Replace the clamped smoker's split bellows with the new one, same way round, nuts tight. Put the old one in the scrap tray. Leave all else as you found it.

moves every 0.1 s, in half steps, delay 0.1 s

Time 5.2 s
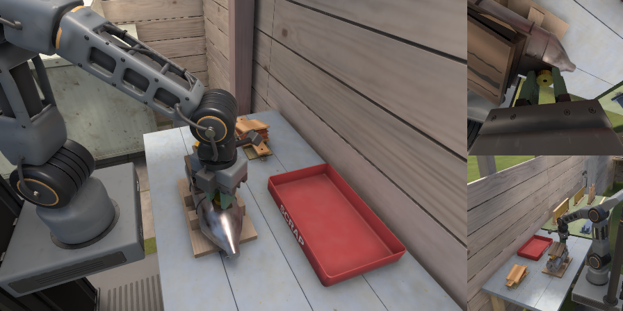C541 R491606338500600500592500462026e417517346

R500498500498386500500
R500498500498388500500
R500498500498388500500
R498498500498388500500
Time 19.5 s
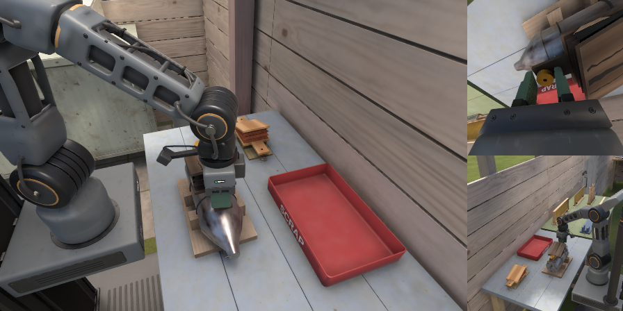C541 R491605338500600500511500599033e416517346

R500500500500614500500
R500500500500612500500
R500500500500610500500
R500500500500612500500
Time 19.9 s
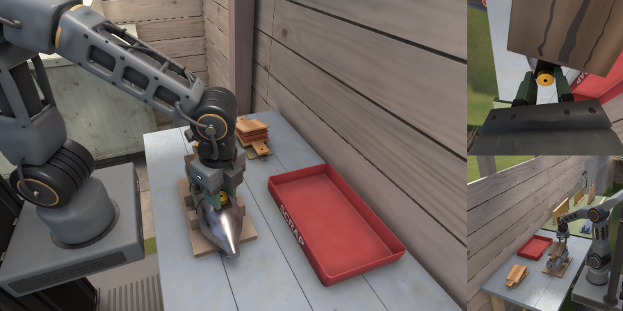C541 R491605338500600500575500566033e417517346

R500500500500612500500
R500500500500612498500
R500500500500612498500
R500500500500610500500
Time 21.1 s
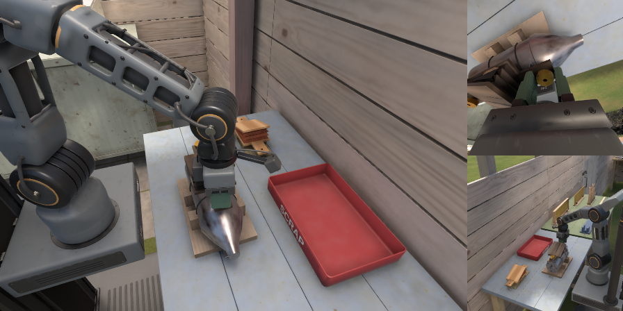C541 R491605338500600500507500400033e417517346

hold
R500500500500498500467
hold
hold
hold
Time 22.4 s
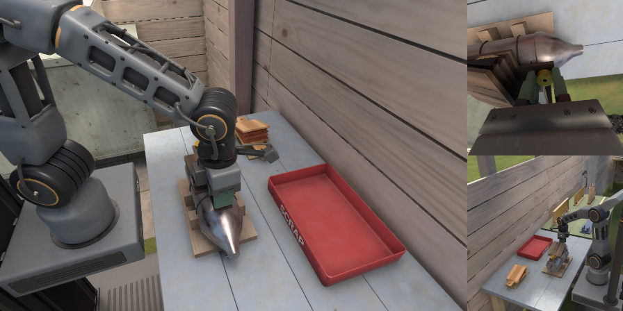C541 R491605338500600500553500415026e417517346

R500498500500388500500
R500498502500390500500
R500498502500388500500
R500498502500388500500
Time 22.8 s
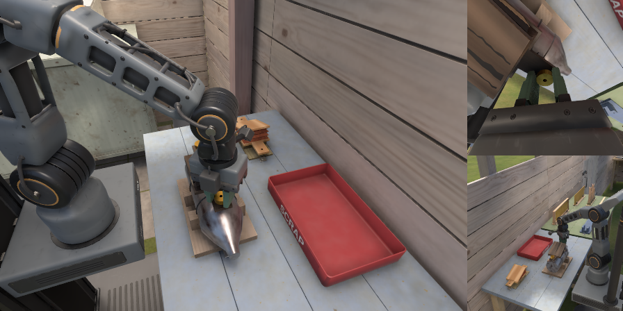C541 R491605338500600500598500482026e417517346

R500498502500388500500
R498498502500388500500
R498498502500386500500
R498496502500386500500
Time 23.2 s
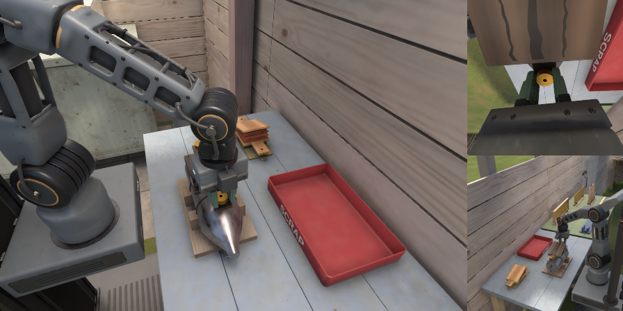C541 R492605338500600500586500552026e417517346

R498496502500388500500
R498496502500388500500
R498496500500388500500
R498496500500388500500
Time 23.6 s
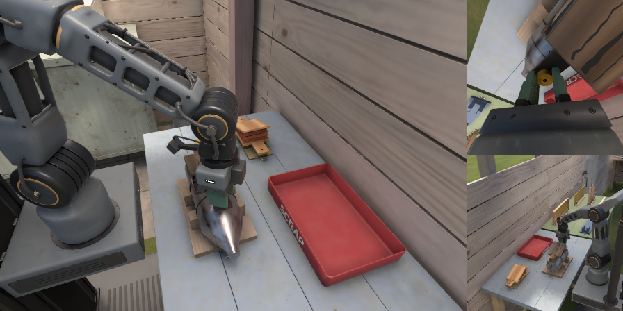C541 R492605338500600500508500600026e417517346

R498496500498388500500
R498496500498390500500
R498496500500388500500
R498496500500388500500
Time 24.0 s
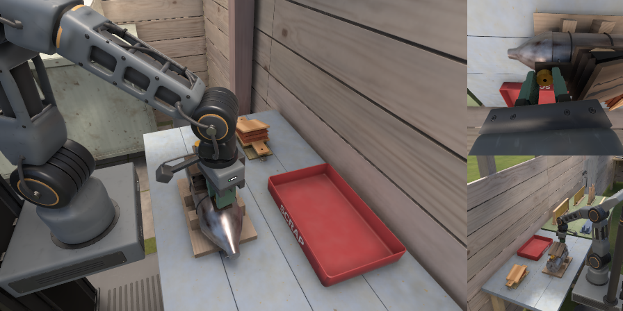C541 R492605339500600500440500580026e417517346

R498494498498388500500
R498494498498388500500
R498494498500388500500
R498494498500388500500
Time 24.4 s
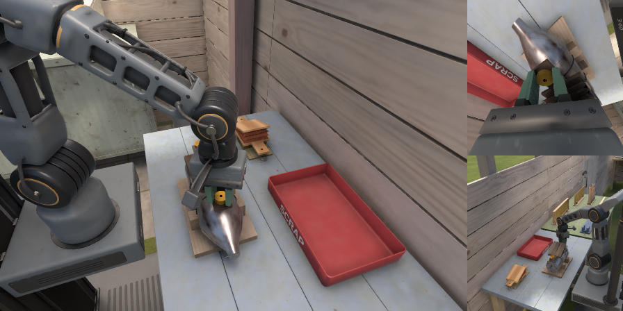C541 R491605339500600500400500509026e417517346

R500494498498388500500
R500494498498388500500
R500494498500390500500
R500494498500404500500
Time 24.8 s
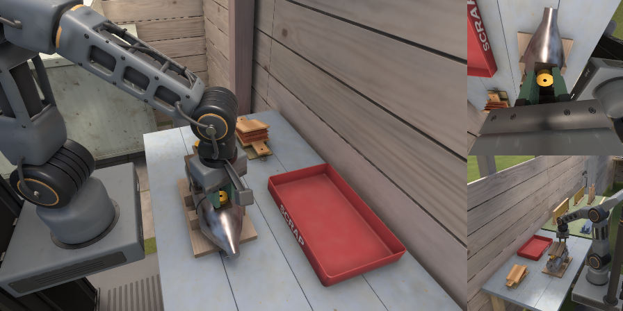C541 R491605339500600500434500425026e417517346

R500494498500422498500
R500494500500454498500
R500494500500484500500
hold
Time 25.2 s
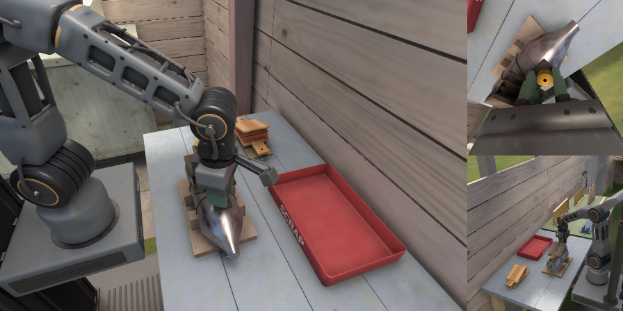C541 R491605338500600500475500403026e416517346

hold
R500494500500500500510
R500494500500500500507
hold
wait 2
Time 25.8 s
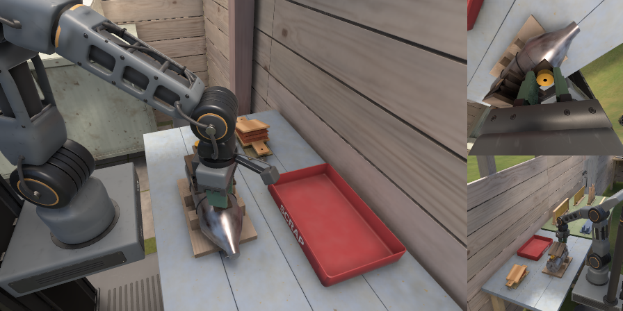C541 R491604338500600500475500403033e416516346

hold
R500502500500518500500
R500500500500546500500
R500500500500574500500
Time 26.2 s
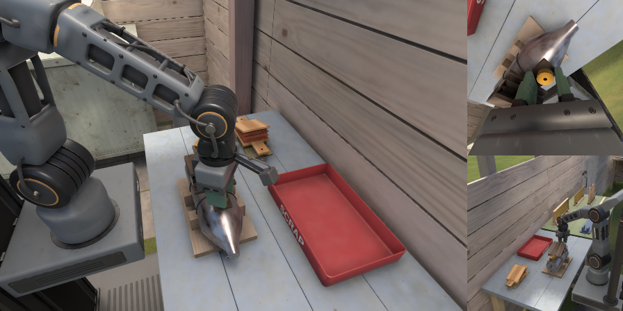C541 R491604338500600500466500406033e416516346

R500500500500596500500
R500502500500608500500
R500502500500612500500
R500502500500612500500
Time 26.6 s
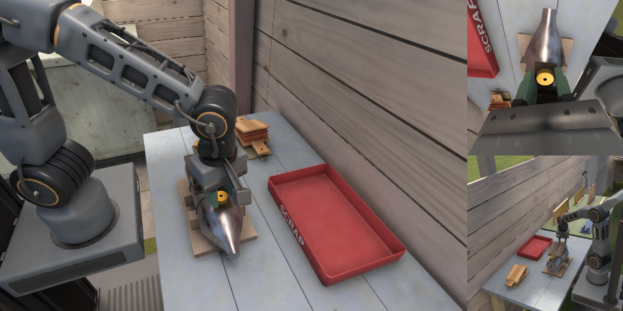C541 R491604338500600500408500461033e416516346

R500500500500612500500
R500500500500612500500
R500500500500612500500
R500500500500614500500
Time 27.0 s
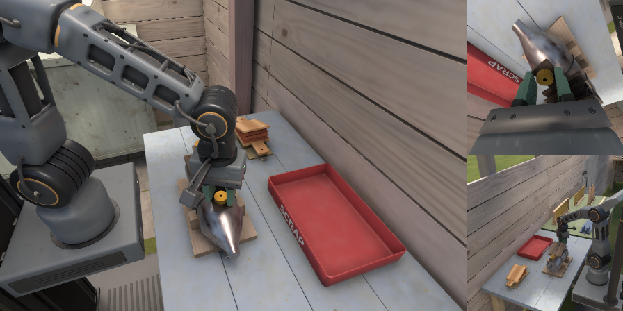C541 R491604338500600500405500532033e416516346

R500500500500612500500
R500500500500612500500
R500500500500612500500
R500500500500612500500
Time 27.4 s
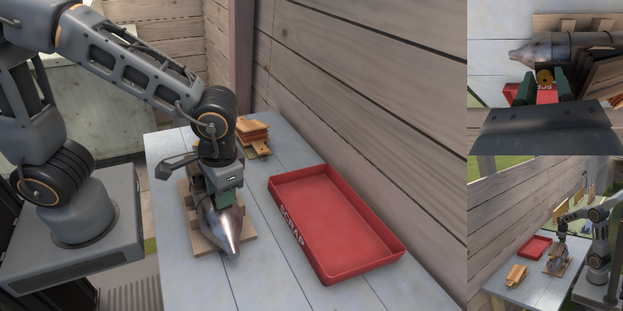C541 R491605338500600500471500596033e416517346

R500500500500612498500
R500502500500612498500
R500502500502612500500
R500500500502612500500
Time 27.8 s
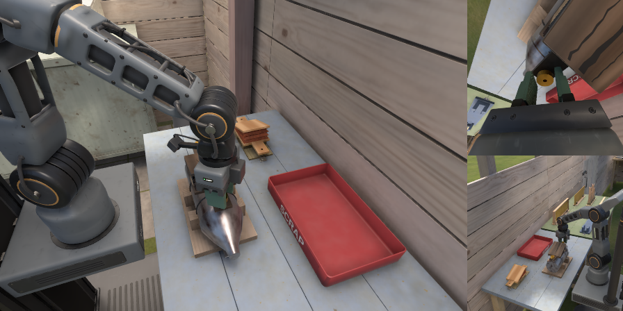C541 R491605339500600500542500591033e416516346

R500500498500612500500
R500500500500612500500
R500500500500610500500
R500500500500612500500
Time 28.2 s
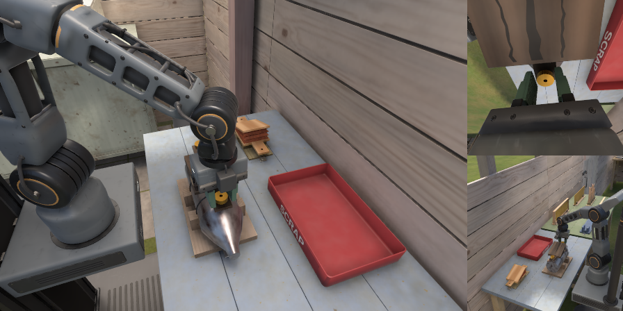C541 R491605338500600500598500521033e417517346

R500500500500614500500
R500500500500614500500
R500500500500612500500
R500500500500612498500
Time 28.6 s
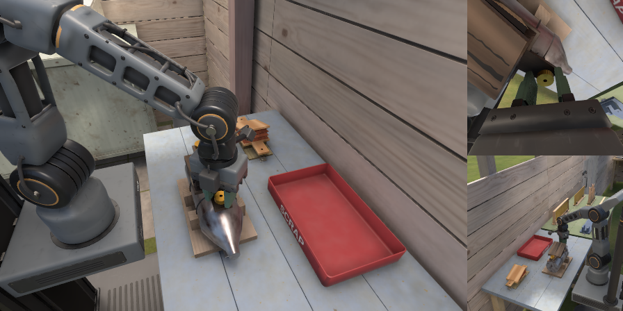C541 R491605338500600500586500450033e417517346

R500500500500614498500
R500500500500604500500
R500500500500588500500
R500500500500560500500
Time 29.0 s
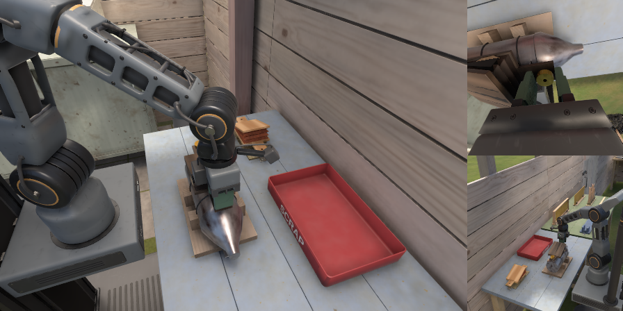C541 R491605338500600500518500402033e416517346

R500500500500530500500
hold
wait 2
R500500500500498500467
hold
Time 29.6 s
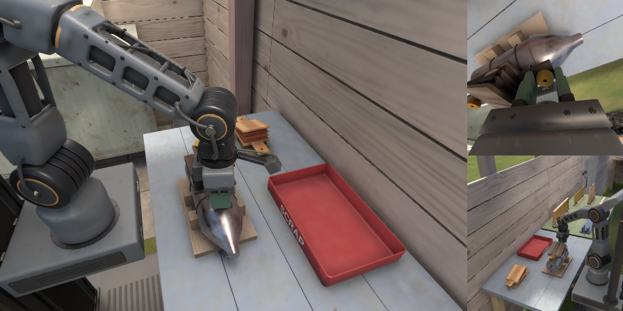C541 R491605338500600500505500400033e416517346

R500500500500500500500
hold
hold
hold
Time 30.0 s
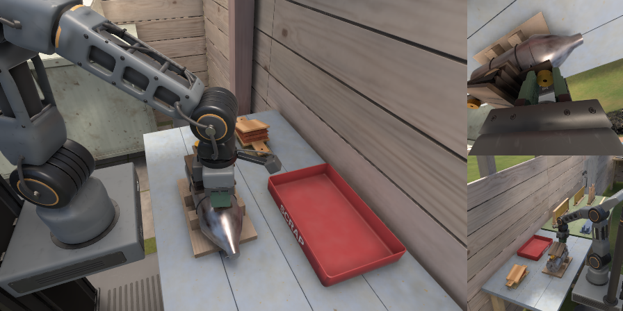C541 R491605338500600500506500400026e416517346

R500498500500484500500
R500498500500454500500
R500498500500426500500
R500498500500404500500
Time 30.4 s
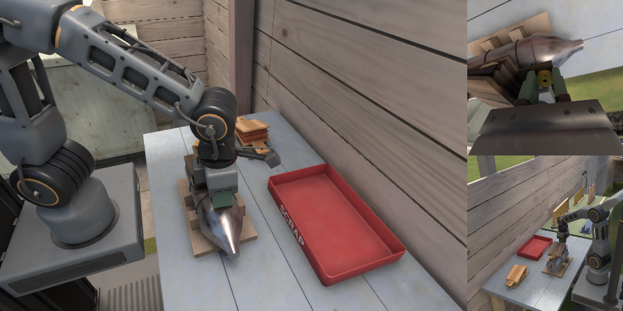C541 R491605338500600500528500404026e416517346

R500498500500392500500
R500498500500388500500
R500498500500386500500
R500498500500388500500
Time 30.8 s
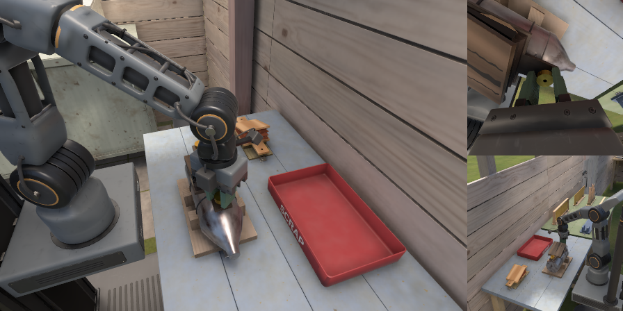C541 R491605338500600500588500453026e416517346

R500498500500390500500
R500496500500388500500
R498496500498388500500
R498496500498388500500
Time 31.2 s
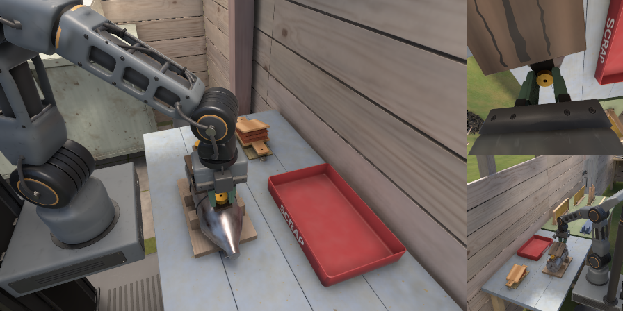C541 R491605338500600500594500533026e417517346

R498496500500386500500
R498496500500388500500
R498496500500388500500
R498496500500390500500
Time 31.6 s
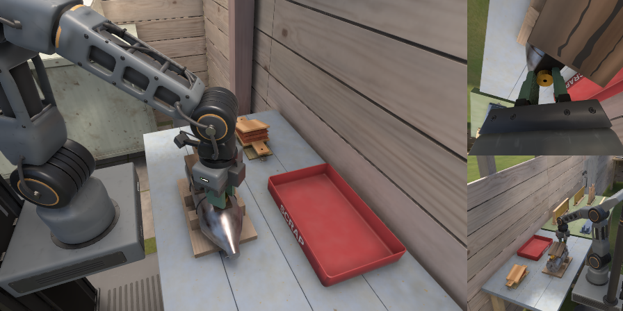C541 R492605338500600500528500596026e416517346

R498496500500390500500
R498494500500388500500
R498494500498386500500
R498494500498386500500
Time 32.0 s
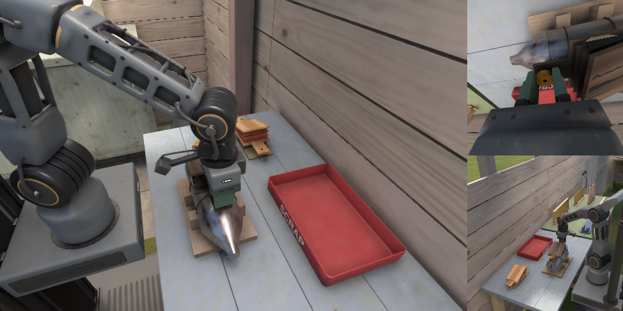C541 R492605338500600500457500590026e416517346

R498494500500388500500
R498494500498388500500
R498494500498388500500
R498494500500388500500
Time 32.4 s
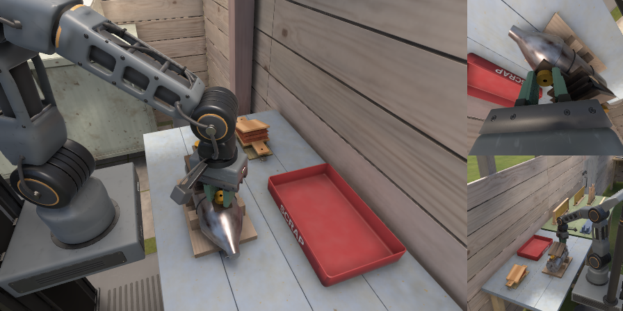C541 R491605338500600500404500529026e416517346

R498494500500388500500
R498494500498388500500
R500492500498388500500
R500492500500388500500
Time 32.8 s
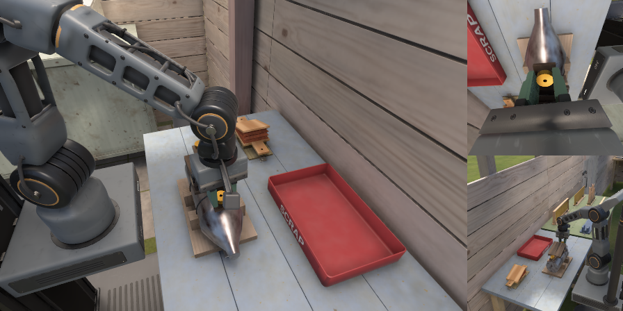C541 R491605338500600500414500449026e416517346

R500492500500396500500
R500492500500412500500
R500492500500438500500
R500492500500472500500
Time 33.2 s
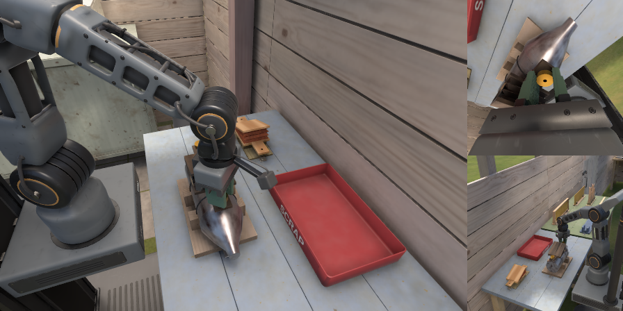C541 R491605338500600500468500405026e416517346

hold
hold
R500492500500500500510
R500492500500500500507
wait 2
